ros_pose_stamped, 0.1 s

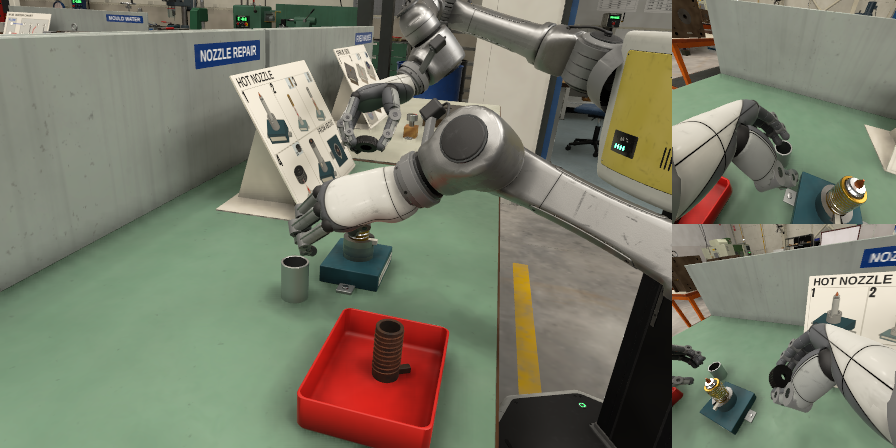R 607 -90 170, 23 61 -76, 94 -35 0, 32, tips 15 26 134, 25 74 136, 7 74 135, -11 68 131. L 705 151 108, 10 -65 -75, -99 -16 0, 48, tips 13 -18 134, 25 -83 135, 7 -83 135, -11 -83 131. Camera 811 763 374, -17 -91 -38, -99 16 4
right_pose: {position: {x: 0.6068, y: -0.0895, z: 0.1703}, orientation: {x: -0.770, y: -0.536, z: -0.284, w: 0.197}}
right_gripper: {position: 0.0317}
right_thumb: {thumb_x: 0.0146, thumb_y: 0.0261, thumb_z: 0.1338}
right_index: {index_x: 0.0246, index_y: 0.0737, index_z: 0.1357}
right_middle: {middle_x: 0.0069, middle_y: 0.0743, middle_z: 0.1352}
right_ring: {ring_x: -0.0112, ring_y: 0.0680, ring_z: 0.1314}
left_pose: {position: {x: 0.7053, y: 0.1506, z: 0.1079}, orientation: {x: 0.712, y: -0.608, z: 0.267, w: 0.229}}
left_gripper: {position: 0.0483}
left_thumb: {thumb_x: 0.0133, thumb_y: -0.0183, thumb_z: 0.1337}
left_index: {index_x: 0.0247, index_y: -0.0829, index_z: 0.1350}
left_middle: {middle_x: 0.0068, middle_y: -0.0827, middle_z: 0.1354}
left_ring: {ring_x: -0.0111, ring_y: -0.0829, ring_z: 0.1315}

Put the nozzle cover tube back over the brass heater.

right_pose: {position: {x: 0.6068, y: -0.0898, z: 0.1705}, orientation: {x: -0.770, y: -0.536, z: -0.284, w: 0.197}}
right_gripper: {position: 0.0169}
right_thumb: {thumb_x: 0.0166, thumb_y: 0.0491, thumb_z: 0.1268}
right_index: {index_x: 0.0235, index_y: 0.0577, index_z: 0.1308}
right_middle: {middle_x: 0.0066, middle_y: 0.0671, middle_z: 0.1331}
right_ring: {ring_x: -0.0112, ring_y: 0.0687, ring_z: 0.1314}
left_pose: {position: {x: 0.7138, y: 0.1620, z: 0.0951}, orientation: {x: 0.782, y: -0.508, z: 0.302, w: 0.197}}
left_gripper: {position: 0.0486}
left_thumb: {thumb_x: 0.0135, thumb_y: -0.0178, thumb_z: 0.1337}
left_index: {index_x: 0.0250, index_y: -0.0829, index_z: 0.1348}
left_middle: {middle_x: 0.0068, middle_y: -0.0834, middle_z: 0.1347}
